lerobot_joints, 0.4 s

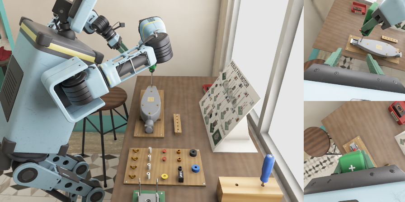R joints 136 9 -94 80 -85 76 -144, 575 41 227, 27 19 -95, 57 -82 0, 42. L joints 144 54 -99 133 -101 62 -128, 476 142 249, 53 -34 -77, -54 -84 0, 75. Torso joints 378. Base. Camera -166 -1051 716, 49 72 -49, 83 -56 0
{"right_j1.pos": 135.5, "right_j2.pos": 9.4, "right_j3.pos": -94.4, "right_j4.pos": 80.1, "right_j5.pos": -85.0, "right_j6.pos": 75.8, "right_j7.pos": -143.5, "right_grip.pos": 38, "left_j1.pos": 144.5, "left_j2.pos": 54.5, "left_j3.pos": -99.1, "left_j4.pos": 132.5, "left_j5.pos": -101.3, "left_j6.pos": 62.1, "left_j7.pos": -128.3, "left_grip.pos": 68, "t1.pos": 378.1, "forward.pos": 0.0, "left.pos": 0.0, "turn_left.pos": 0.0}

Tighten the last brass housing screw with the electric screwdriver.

{"right_j1.pos": 134.6, "right_j2.pos": 9.5, "right_j3.pos": -94.9, "right_j4.pos": 80.4, "right_j5.pos": -85.6, "right_j6.pos": 74.8, "right_j7.pos": -143.3, "right_grip.pos": 29, "left_j1.pos": 144.5, "left_j2.pos": 54.5, "left_j3.pos": -99.1, "left_j4.pos": 132.3, "left_j5.pos": -101.2, "left_j6.pos": 62.0, "left_j7.pos": -128.5, "left_grip.pos": 68, "t1.pos": 377.8, "forward.pos": -0.1, "left.pos": -0.1, "turn_left.pos": 0.0}
